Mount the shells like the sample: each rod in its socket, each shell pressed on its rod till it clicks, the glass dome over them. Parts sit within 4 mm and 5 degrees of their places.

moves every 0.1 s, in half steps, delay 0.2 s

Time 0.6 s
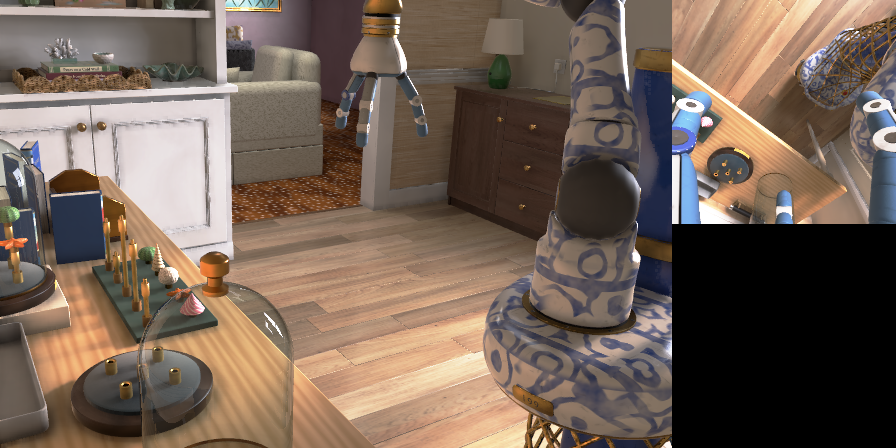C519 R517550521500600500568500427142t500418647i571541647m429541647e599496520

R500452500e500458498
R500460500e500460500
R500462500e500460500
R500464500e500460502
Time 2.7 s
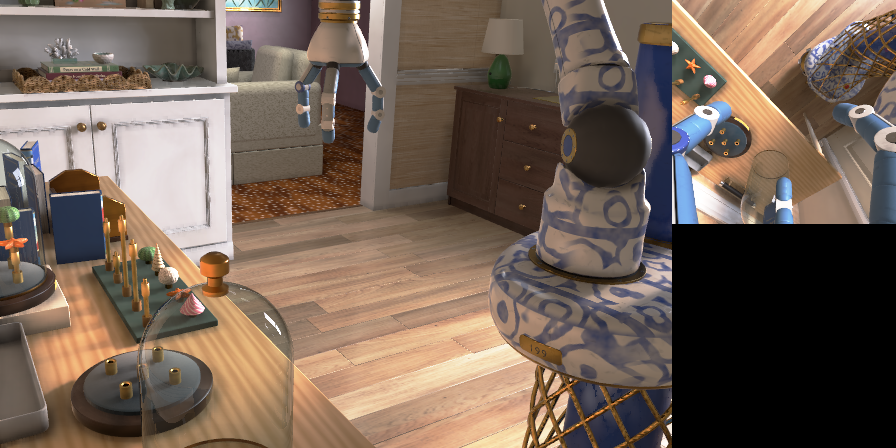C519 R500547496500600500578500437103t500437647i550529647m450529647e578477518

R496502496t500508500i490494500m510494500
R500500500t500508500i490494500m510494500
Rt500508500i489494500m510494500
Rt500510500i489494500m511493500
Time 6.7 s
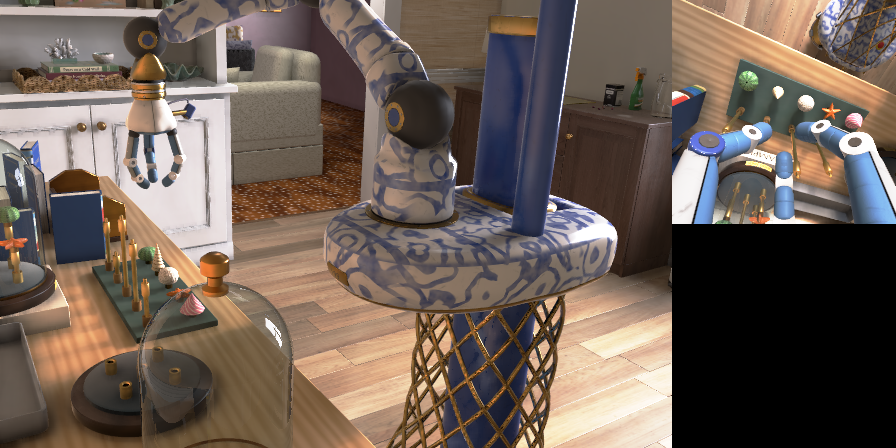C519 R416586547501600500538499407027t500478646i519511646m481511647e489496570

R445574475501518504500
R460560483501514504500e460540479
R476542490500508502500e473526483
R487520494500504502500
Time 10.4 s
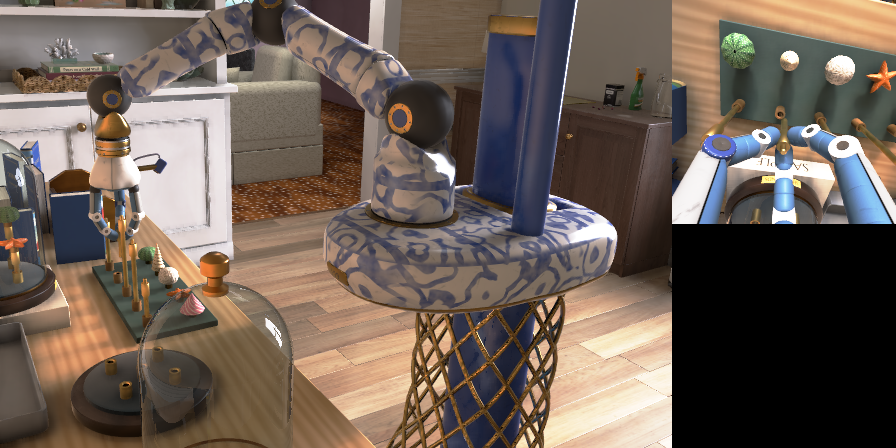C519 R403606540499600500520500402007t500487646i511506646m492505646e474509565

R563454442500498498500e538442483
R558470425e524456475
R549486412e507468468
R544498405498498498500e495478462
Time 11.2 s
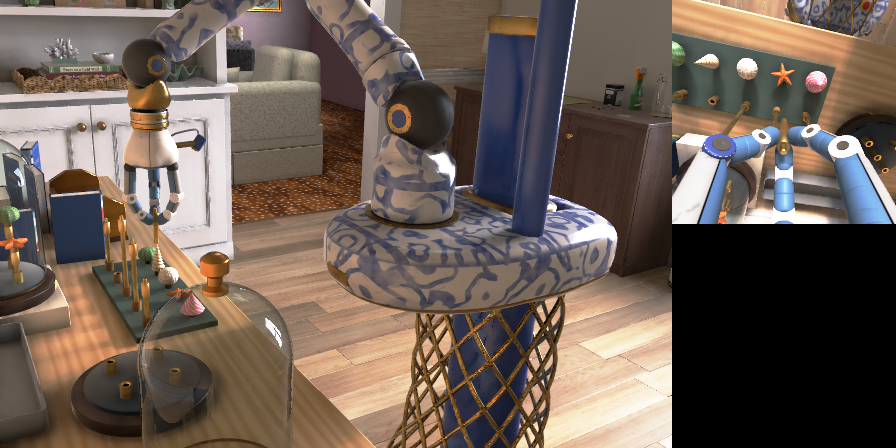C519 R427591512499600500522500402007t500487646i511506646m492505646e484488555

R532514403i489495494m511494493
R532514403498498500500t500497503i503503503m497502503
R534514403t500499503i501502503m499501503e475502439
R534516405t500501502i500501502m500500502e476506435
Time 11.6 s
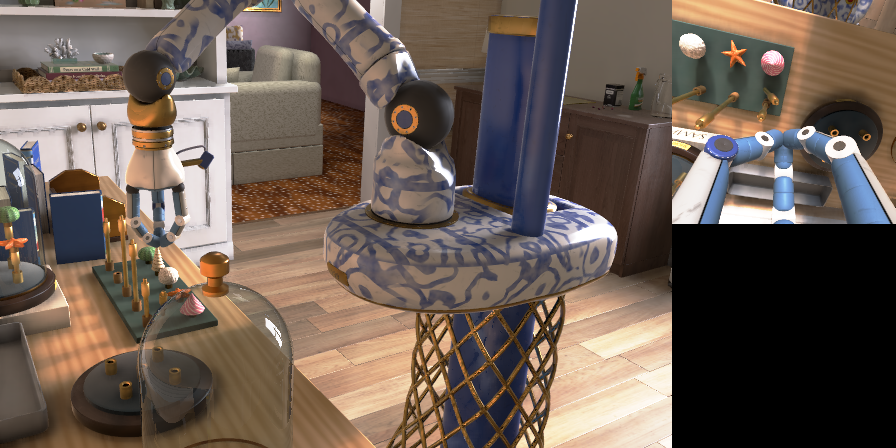C519 R434593490500600500523500403000t500491644i507502643m495502643e478488544

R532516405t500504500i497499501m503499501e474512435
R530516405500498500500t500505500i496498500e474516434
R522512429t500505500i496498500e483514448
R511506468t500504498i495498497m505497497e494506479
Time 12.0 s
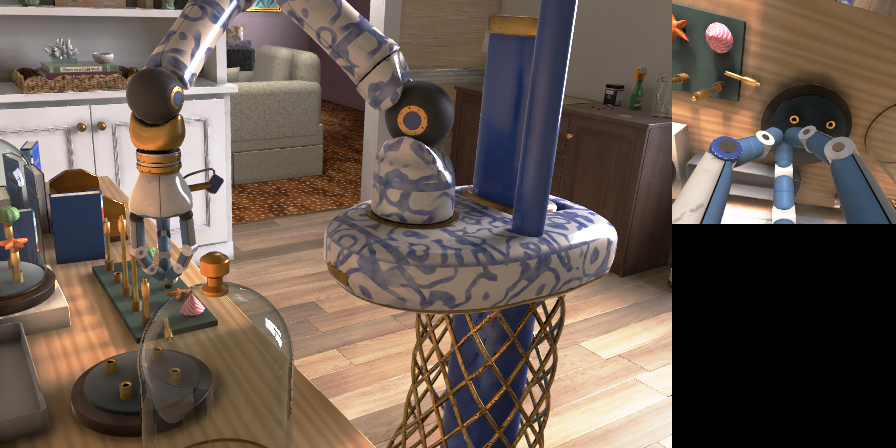C519 R441597469500600500523500403001t500491647i508504647m494503647e472490530

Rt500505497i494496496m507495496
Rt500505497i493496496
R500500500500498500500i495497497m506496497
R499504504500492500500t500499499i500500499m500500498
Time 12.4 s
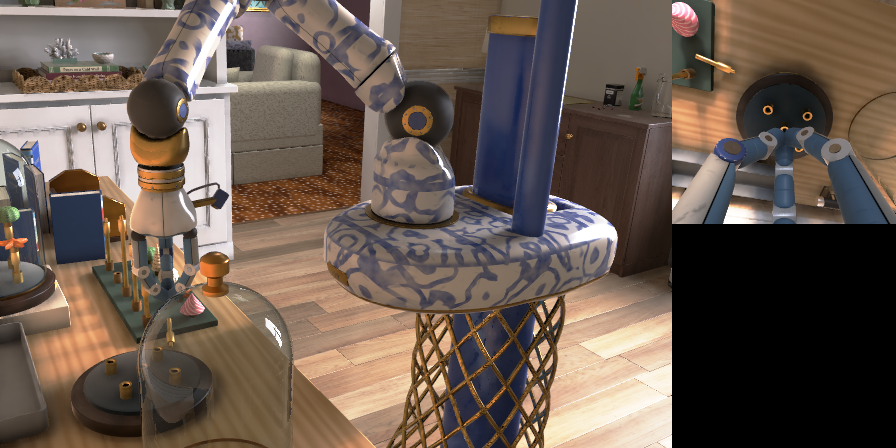C519 R444599459500600500524500403000t500492647i507504647m494504647e470492523

R496508513500486500500t500491499i507505499m492505499
R494512521500478500500t500488499i510506499m488507499
R494514525500470500500i509506500
R493516530500466500500
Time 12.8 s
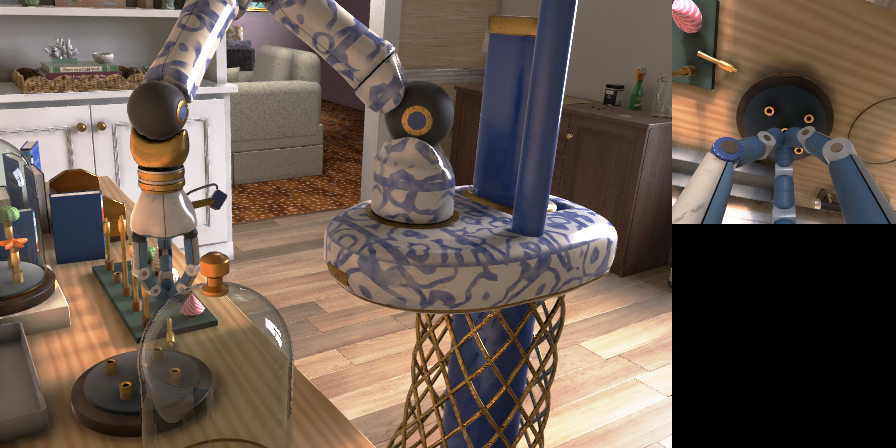C519 R444600461500600500530500404002t500490647i508504646m493504646e469492524

R493518532500466500500i503502501
R491518532500466500500
R493520530500466500500
R493520530500466500500
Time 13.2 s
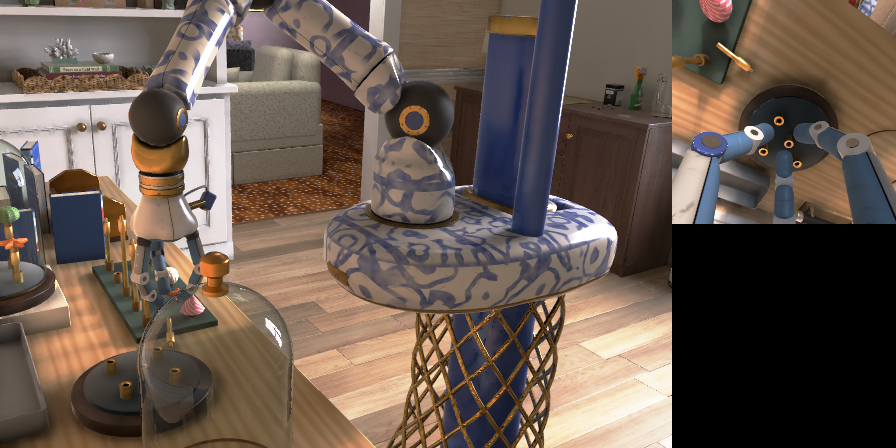C519 R442603467500600500552500414024t500480646i517510646m483510646e468495530

R493518530500464500500
R491518530500464500500
R491518530500466500500e498512523
R493520530500466500500e500510520
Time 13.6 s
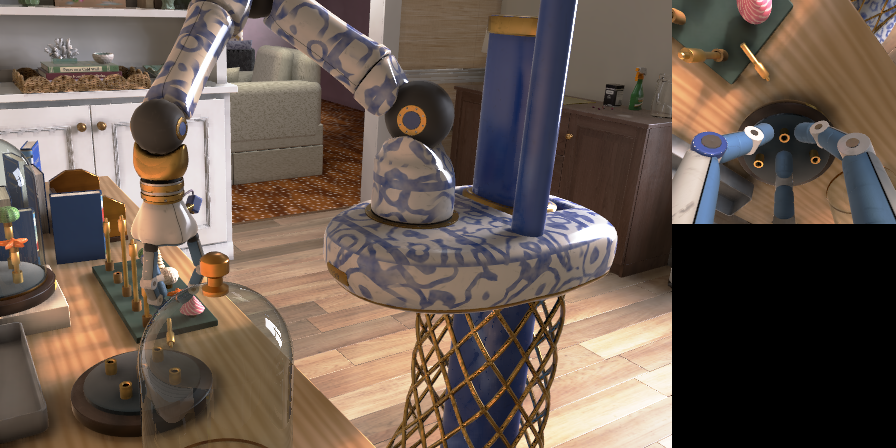C519 R440608473500600500573500431024t500480646i517510647m482510646e466499536

R493520528500466500500
R491522528500468500500
R492522526500470500500
R496524521500472502500
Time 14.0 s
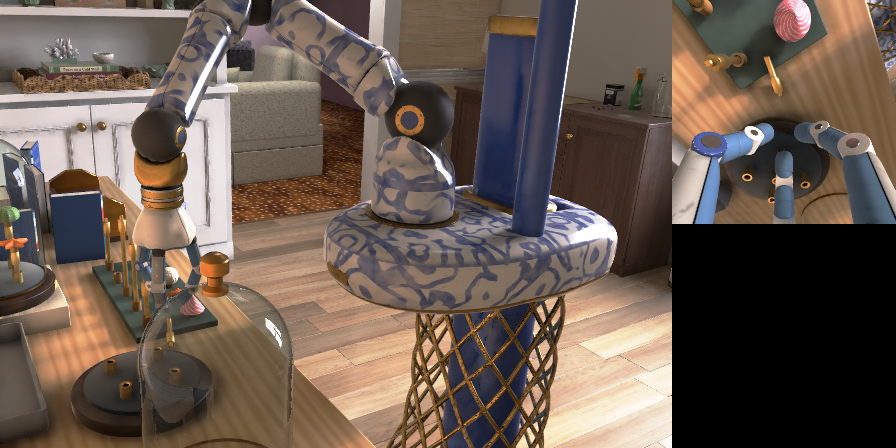C519 R439612480500600500588500453024t500480646i517510647m482510646e466502541

R499530514500478500500
R497532509500484500500
R498528502500488500500
R500514500
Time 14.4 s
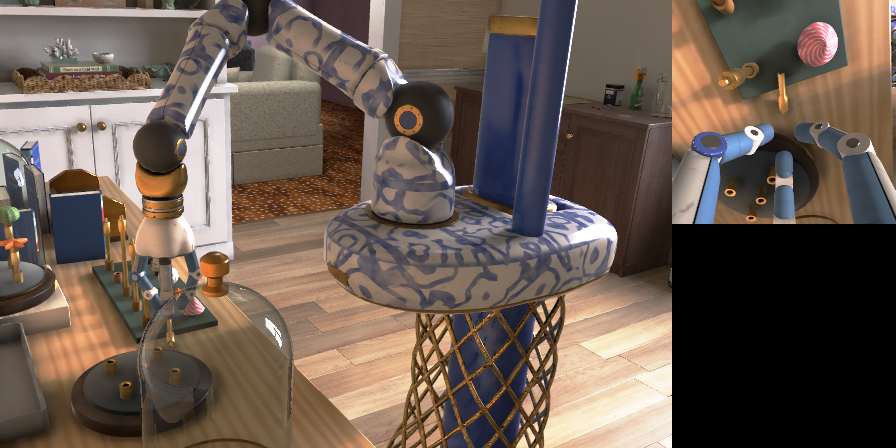C519 R437618485500600500596500472024t500480646i517510647m482510646e464507545

hold
hold
R500516500
R500532502500502500500
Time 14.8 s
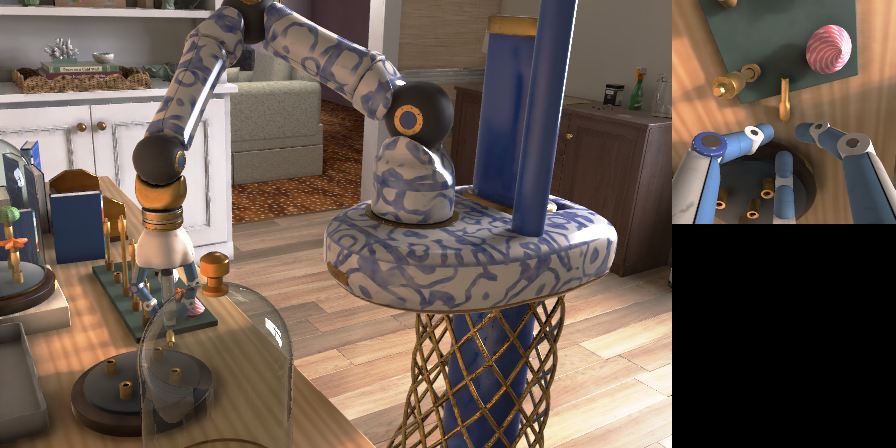C519 R437622485500600500597500477024t500480646i517510647m482510646e463510545

R500538502
R502540500
R500532498
R500522500
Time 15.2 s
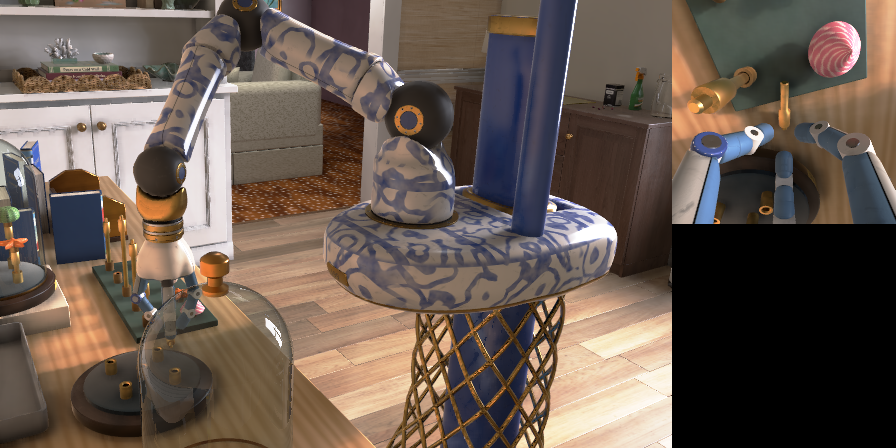C519 R437628485501600500597499476024t500480646i517510647m482510646e461513544

R500510502
Rt500502501i498498500m501499501
Rt500504501i496497500m503498501
hold
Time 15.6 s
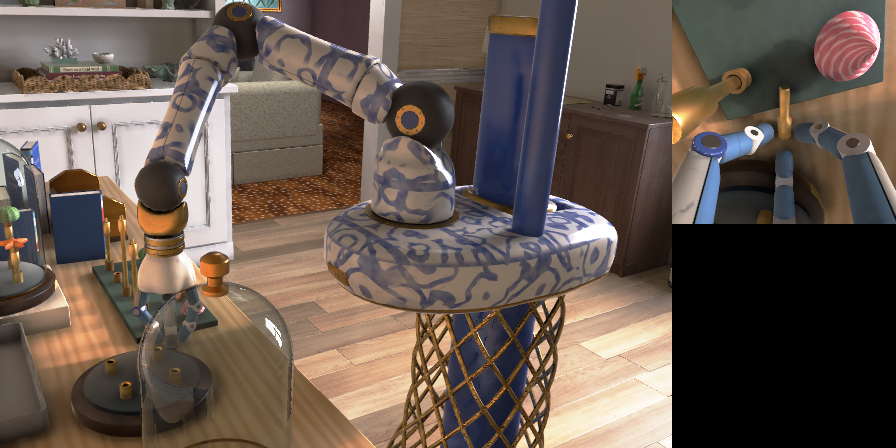C519 R437632485500600500597500477024t500480646i517510647m483510646e459517543

Rt500502499i498499499m501498499
R500500500t500506498i493496497m507496497
Rt500507497i492496496m508495496
Rt500501500i499500500m501500500
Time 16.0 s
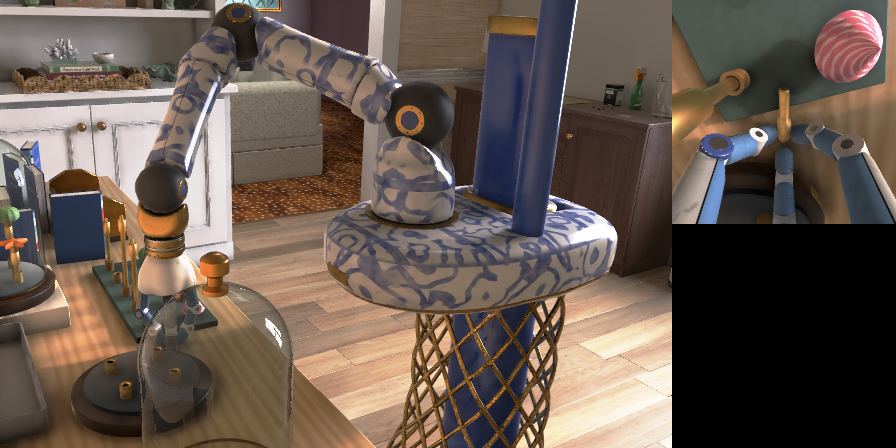C519 R437633485500600500597500477017t500484647i514508647m486508647e459517543

Rt500502499i498497499m501499500
R502498500t500503498i497495497m501499499
R508494501t500505498i495495497m504498498
R516490499498496500500
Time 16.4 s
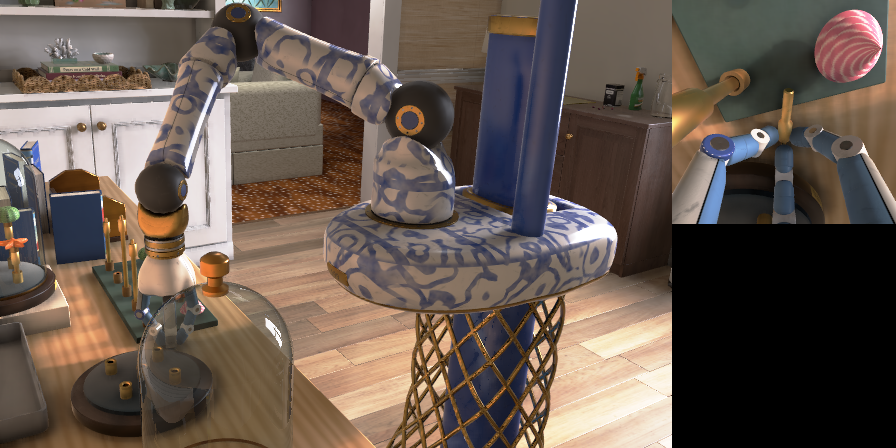C519 R437633485500600500597500476011t500486646i512508646m490506645e459517543

R522492500498490500500i496496498m502499499
R524496500500488500500i496495498
R528500499502486500500
R528500499500484500500
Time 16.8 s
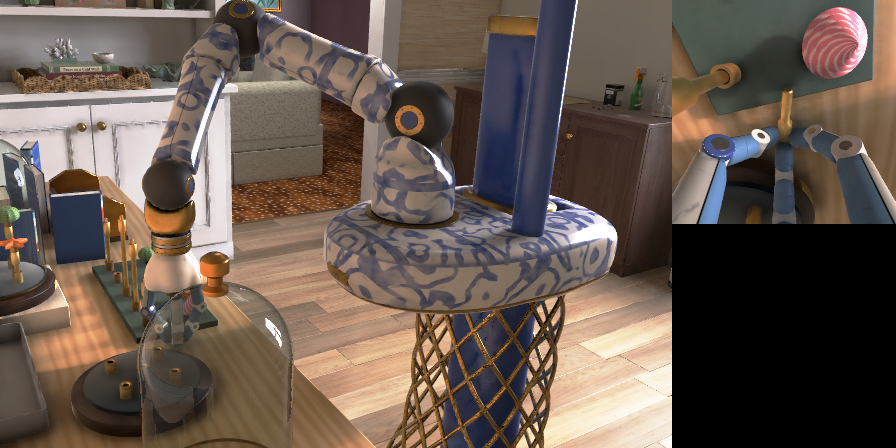C519 R440632485500600499598500480008t500487646i511507645m492505643e460515544

R528500499500486500500e503488495
R528500499500486500500
R528500499500486500500
R527500501500486498500i496494497m500500501
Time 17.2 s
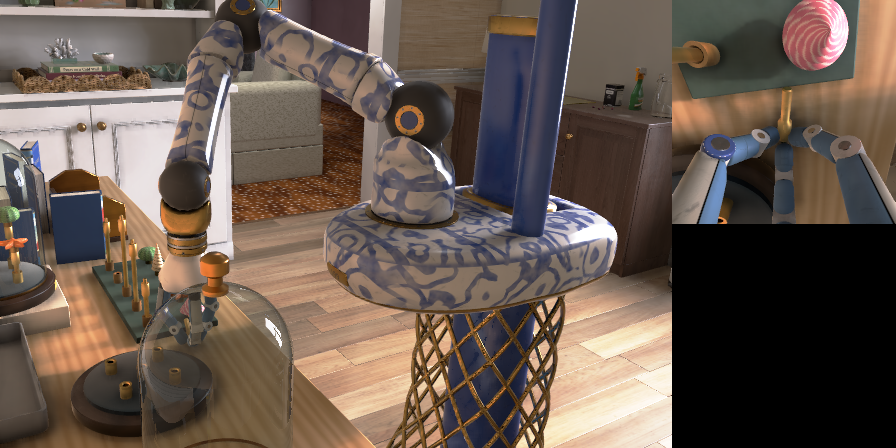C519 R446632485500600500600500490007t500487646i511507646m492505643e461513543

R520504500500488500500
R514508500500492500500t500504498i497495498
Rt500501499i499499499m500500499
R502502500t500499500i500501500
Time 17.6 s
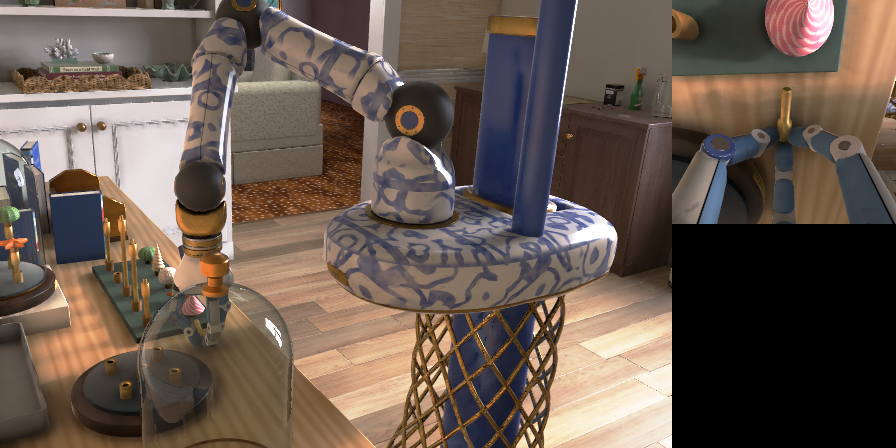C519 R452632485500600500600500501007t500486646i511507646m492505644e461512543

Rt500499500i501501500m498501500
Rt500498500i502501500
Rt500497500i503501500m497502501
Rt500495500i504502500m496502500
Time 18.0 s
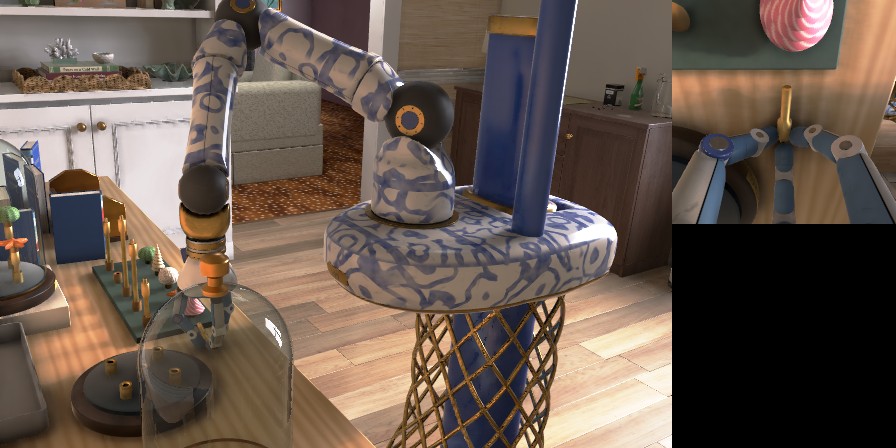C519 R453633485500600500600500502009t500485646i512508646m492505643e461513543

Rm495503501
Ri503501500m494503501
Rm495503502
R500498500i502501501m496502502
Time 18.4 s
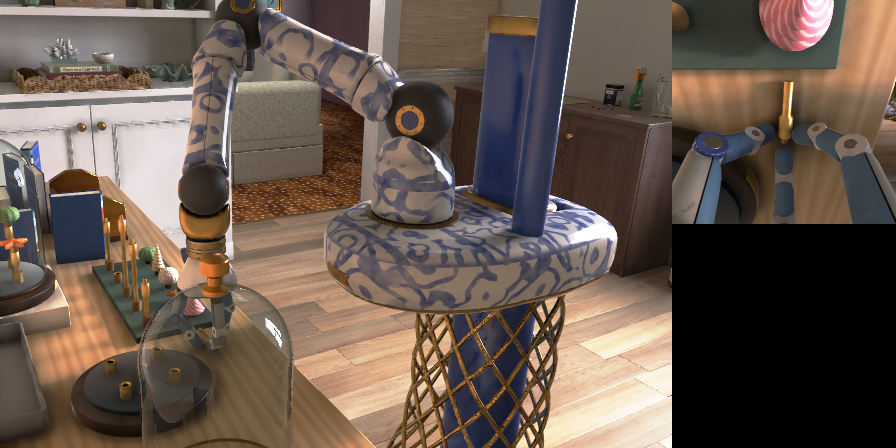C519 R453633485500600500600500502018t500481646i515510646m488507644e461513543

R500488500t500499501m497502502
R500478502m498501501
R500470502i501500500
R500464500
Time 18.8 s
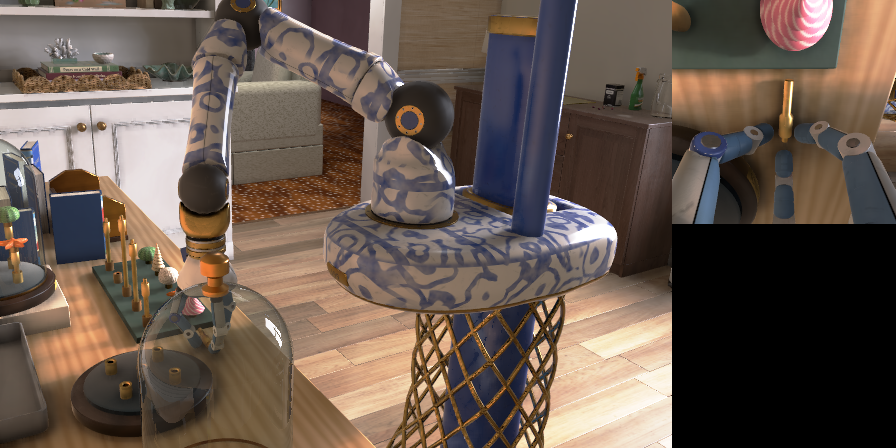C519 R453632485500600499600500502024t500480646i517510646m483510646e461512543

R500466500
R500472500
R500486500
hold
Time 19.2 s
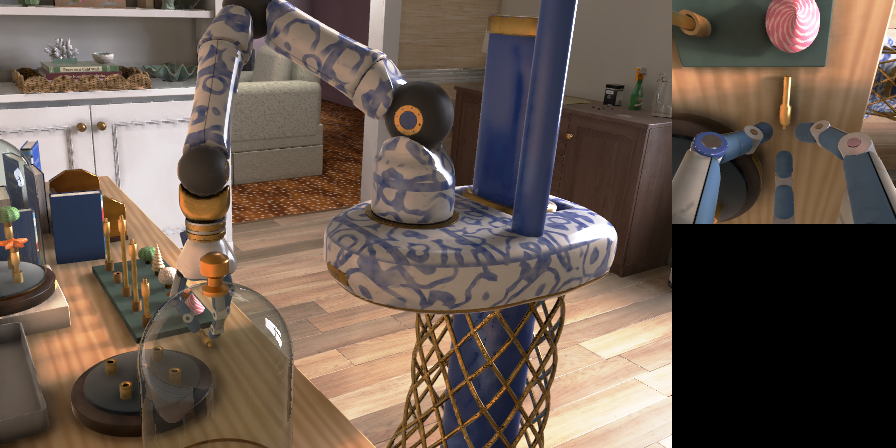C519 R453625485500600499600500502026t500479647i518510646m482510647e464507545

R500500500
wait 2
Rt500491503i508504503m492505503
Rt500472506i525514506m475514506
Rt500453503i542524503m458524503
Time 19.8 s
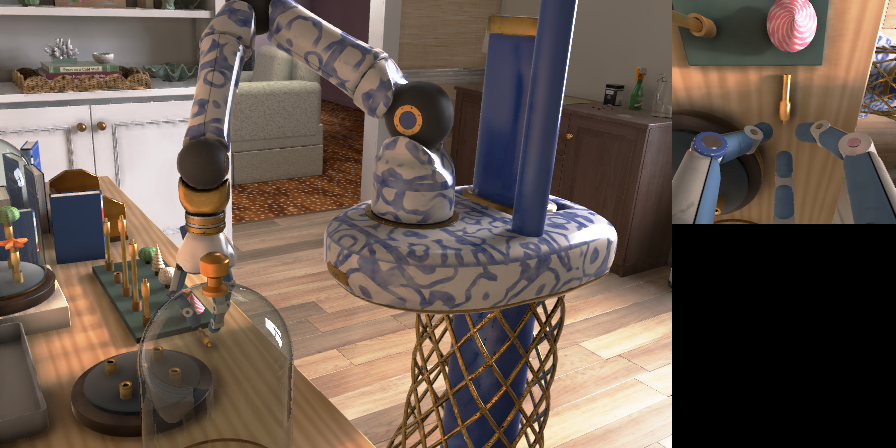C519 R453623485500600499600500502026t500479647i518510646m482510647e465506545

Rt500453497i544526497m455526497
Rt500465494i532519494m468519494
hold
hold
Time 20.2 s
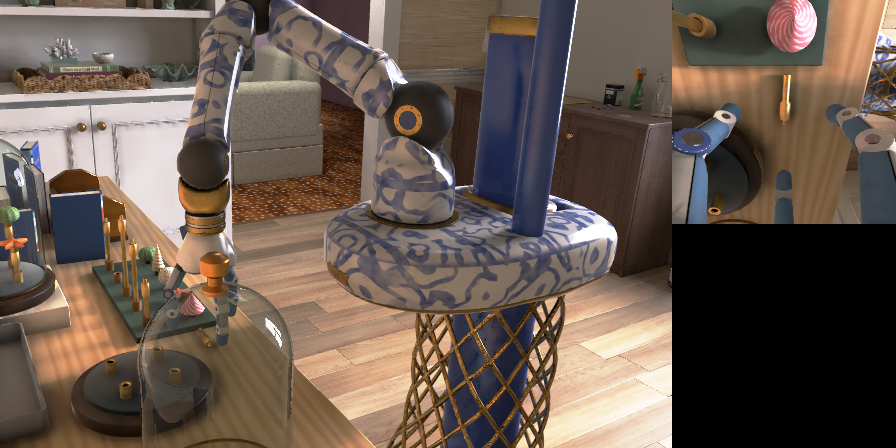C519 R453623485500600499600500502110t500436652i554531652m446531652e465506545

hold
hold
Rt500510500i496497500m504497500
Rt500513500i491495500m509495500
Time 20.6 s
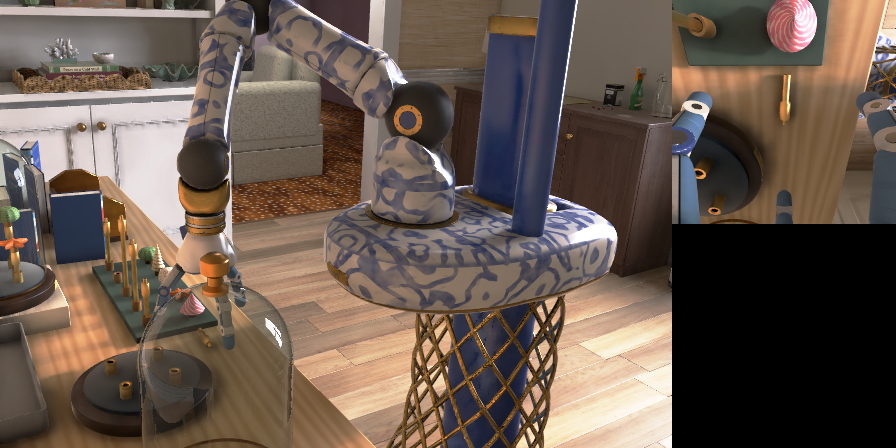C519 R453623485500600499600500502142t500418647i571541647m430541647e465506545

Ri490494500m510494500
Rt500507499i490495499m509495499
Rt500505500i490494500m509495500
Rt500505500i490494500m510494500
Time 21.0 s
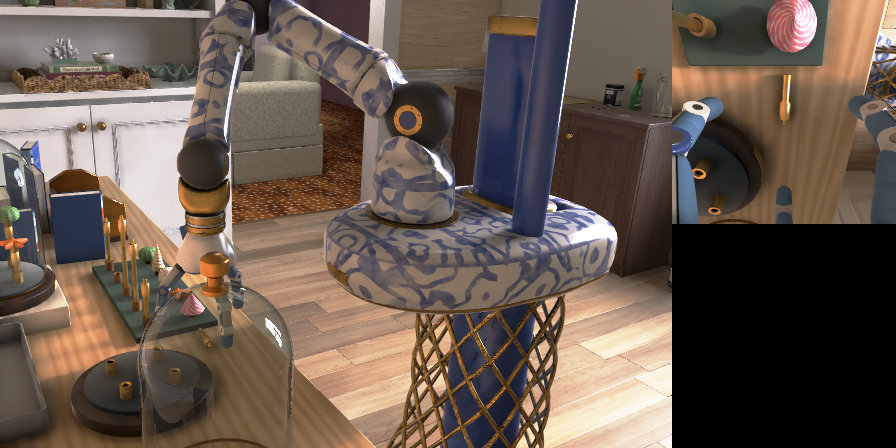C519 R453623485500600499600500502127t500430647i563536647m438536647e465506545

Rt500505500i489494500m510494500
Rt500506500i490494500m510494500
Rt500507500i490494500m510494500
Rt500508500i490494499m510494500
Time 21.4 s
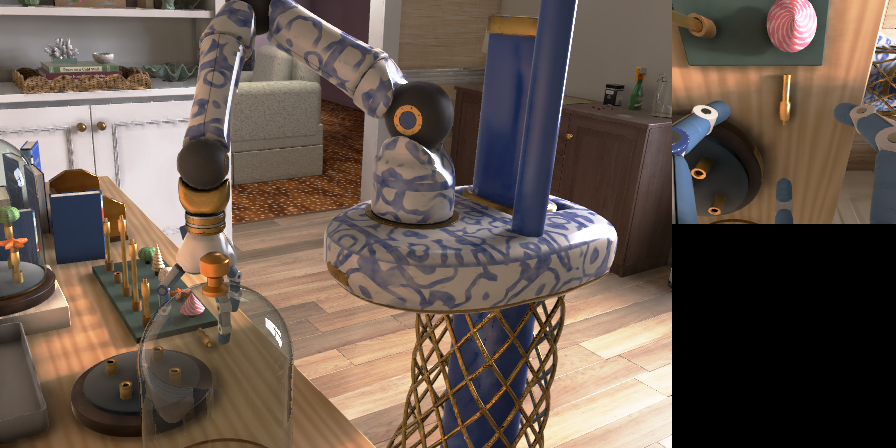C519 R453623485500600499600500502105t500437647i551529647m449530647e465506545

Rt500508500i490494495m510494496
Rt500509500i490494491m510494492
Rt500509499i489494487m510494488
Rt500509498i489494490m510494489
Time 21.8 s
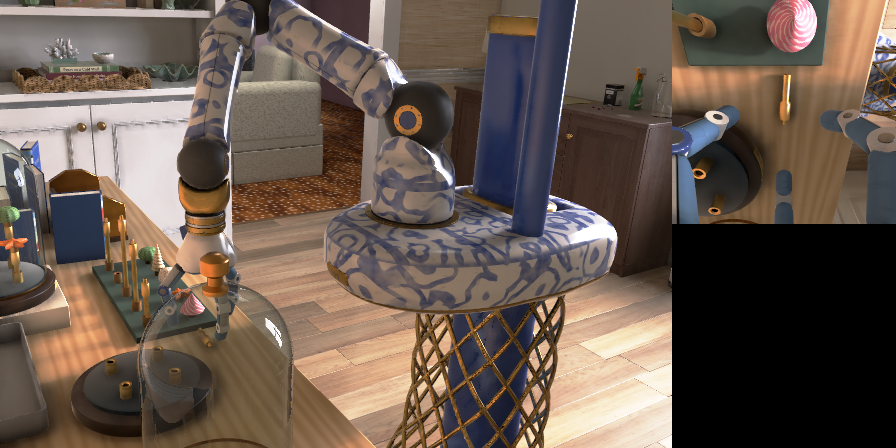C519 R453623485500600499600500502080t500446647i539522645m461523646e465506545

Rt500511493i490494494m510494493
Rt500512489i490494498m510495497
Rt500512488i495497500m505497499
Rt500511492i496498500m505497500
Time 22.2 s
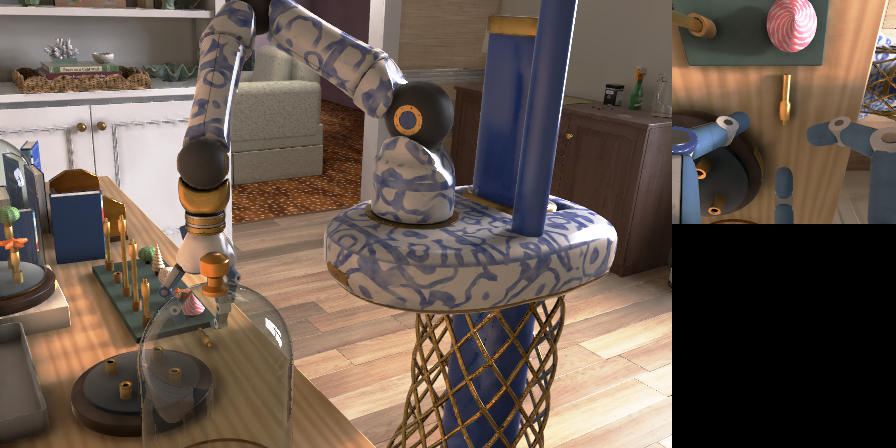C519 R453623485500600499600500502052t500457644i525515633m473515633e465506545

Rt500508496i498499500m503498500
Rt500507499
Rt500505500
Rt500505500
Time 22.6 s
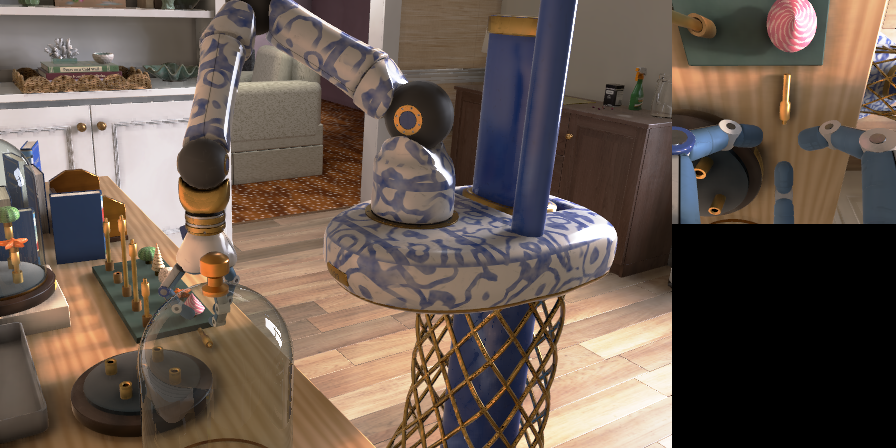C519 R453623485500600499600500502033t500472633i519511632m480511633e465506545

Ri499499499m501499499
Rt500504498i496497497m505497497
Rt500500499i499500500m501500500
Rt500502498i496498498m504498498
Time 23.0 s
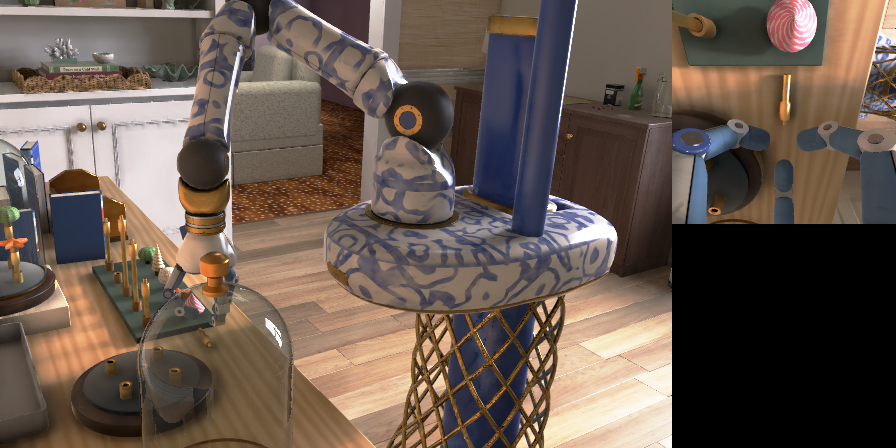C519 R453623485500600499600500502027t500478633i518511632m481511632e465506545

Rt500500501i502501502m498501502
Rm498501501
hold
R500502500500502500500
R500510500500508500500
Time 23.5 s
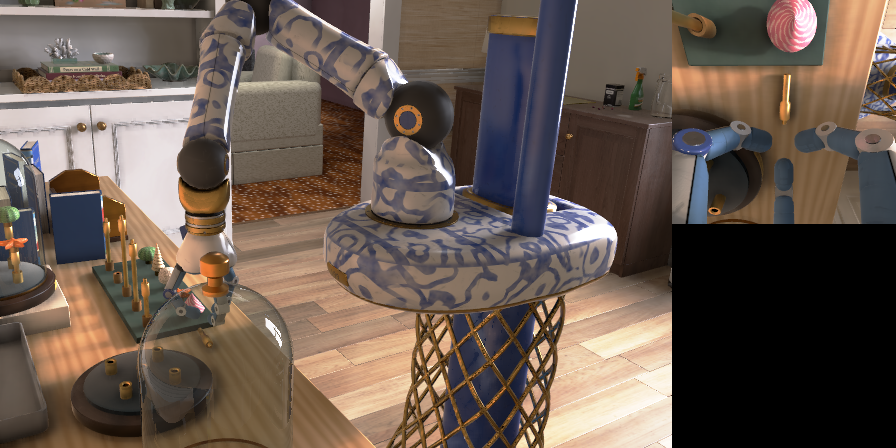C519 R453623485500600499600500502024t500479632i517510632m483510632e465506545

R500522500500510500500
R500538500500506500500
R500546500500504500500e481526483
R500542500
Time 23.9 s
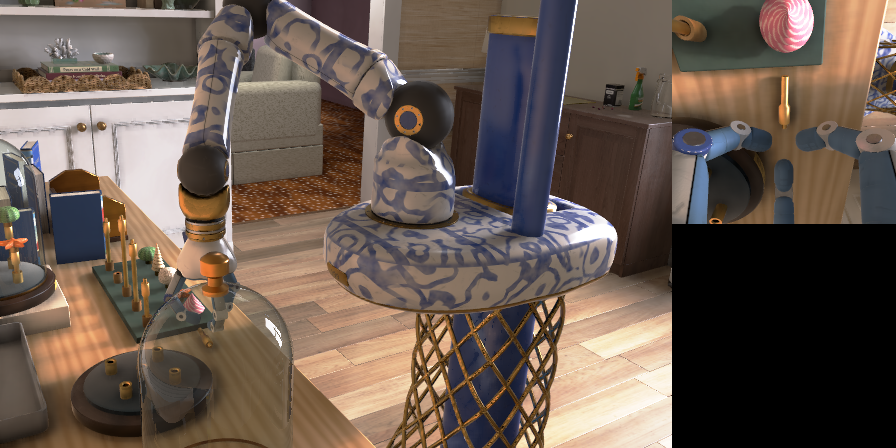C519 R453627485500600500600500497025t500479632i518510633m482510632e464508544

R500534500
R500526500
R500518500
hold
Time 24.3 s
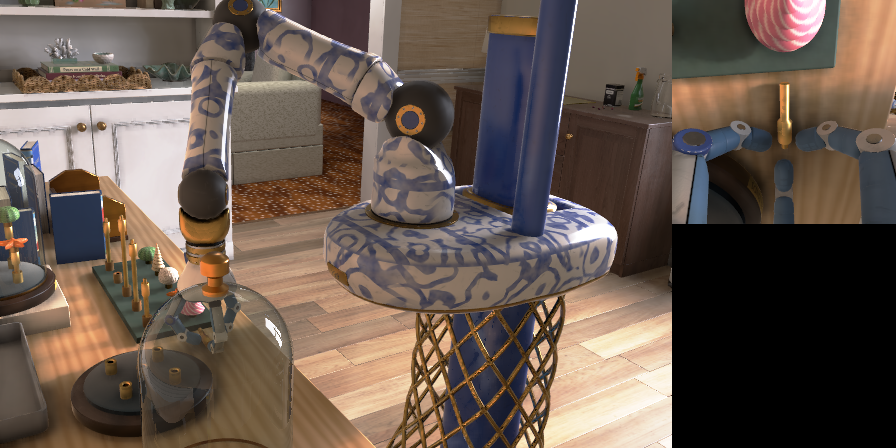C519 R453636485500600500600500496025t500479632i518510633m482510632e460513542

hold
Rt500502500i498499500m502499500
Rt500505500i496498500m504498500
hold
Rt500504500i496498500m504498500
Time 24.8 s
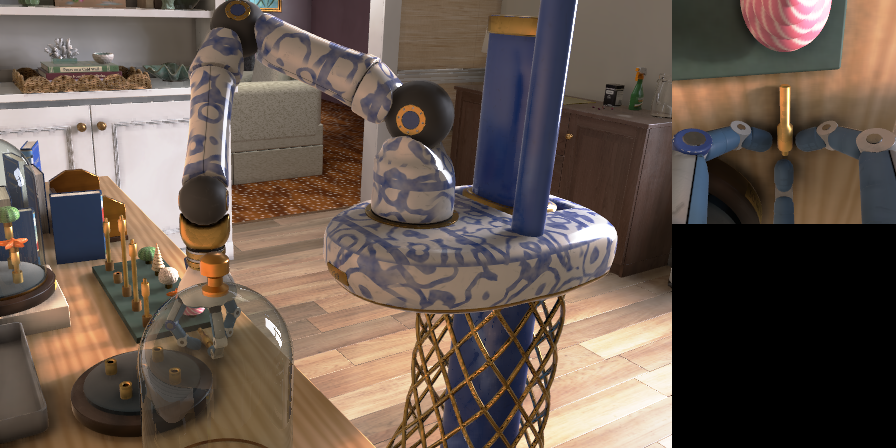C519 R453637485500600500600500496025t500480632i518510632m482510632e459515541

Rt500499500i499499500m501499500
Rt500501499i497499498m503498498
hold
R498492502i497499499m502499499
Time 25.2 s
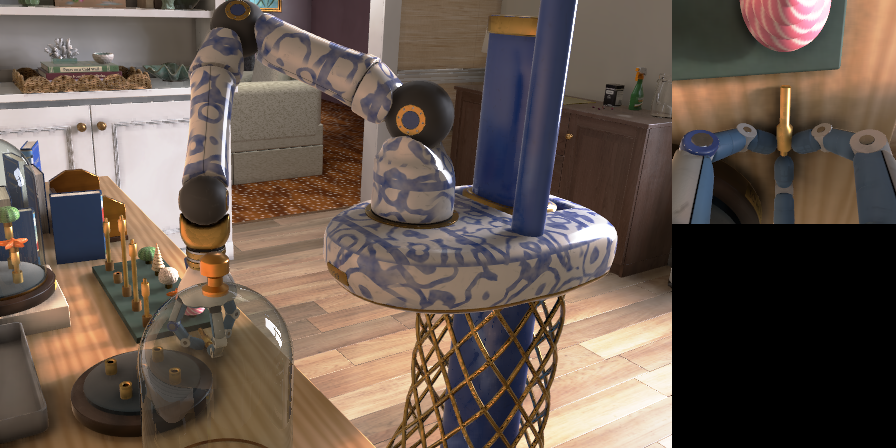C519 R453637485500600500600500496016t500484632i514508633m486508632e459515541

R497482507
R496480511
R494482513t500502500i499498499
R495488509
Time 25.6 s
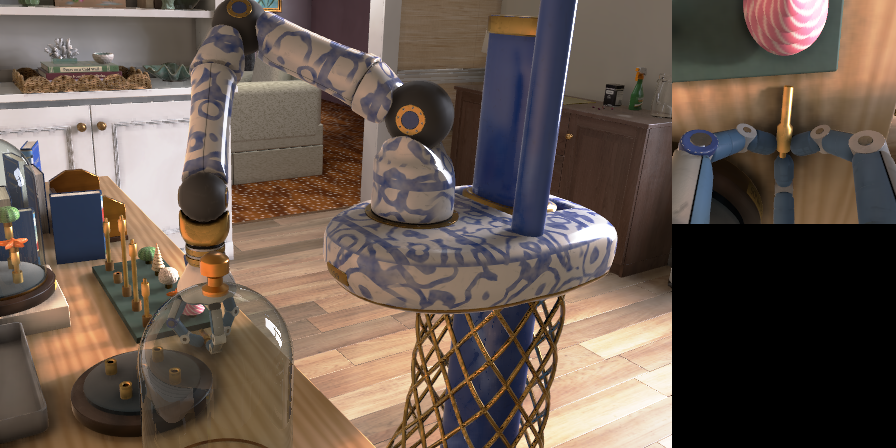C519 R452635486500600500600500496013t500484632i512508632m488507631e460514542

Rm501499500
Ri498498499
Rt500502499
hold
